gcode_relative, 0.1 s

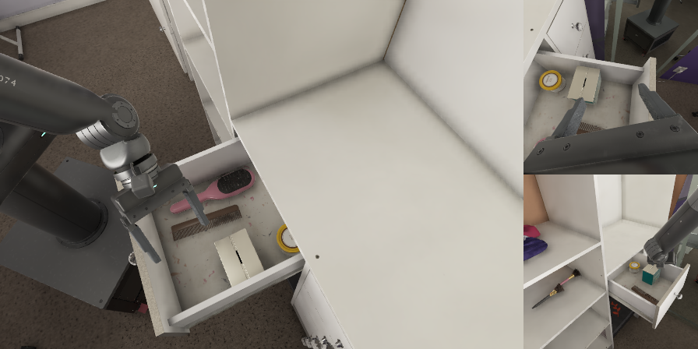R 600 -16 825, 53 -43 -73, -41 -89 22, 94. Camera 815 -102 1336, -20 43 -88, 94 34 -5

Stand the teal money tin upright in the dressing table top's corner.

G91 G1 X13.2 Y9.2 Z-3.8 A0.3 B-3.9 C-3.8 S93.7
